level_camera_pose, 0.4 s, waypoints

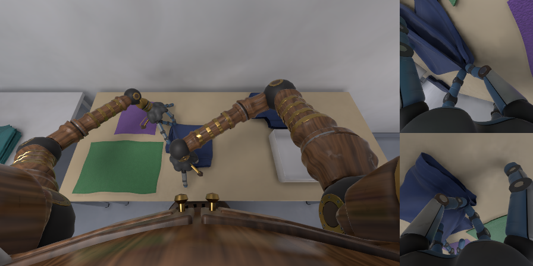R -76 854 263, 0 99 12, -100 0 -3, 1, tips 0 -12 175, 115 0 177, -4 8 174, -116 0 177. L -170 857 520, 58 81 -6, -81 58 -7, 2, tips 0 10 181, 144 0 159, 2 -11 182, -143 0 161. Base. Camera 1705, 0 89 47, 100 0 0
R481713316500599512400500497001t500500500i500500500m500500500r500500500 L457714380558581494419558493002t500500500i500500500m500500500r500500500 B500500500

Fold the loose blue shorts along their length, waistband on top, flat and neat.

R481714316500599511400500498000t500504497i500500499m504492495 L456713380558581494419558493008t500504495i502500498m496497494r498500498
